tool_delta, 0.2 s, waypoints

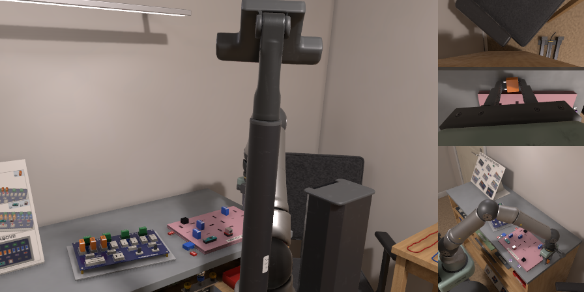R 144 610 1412, 0 100 0, 69 0 -73, 40. Base. Camera 625, 1 25 97, 100 -4 0

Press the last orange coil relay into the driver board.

R500500500500501499500 B500500500
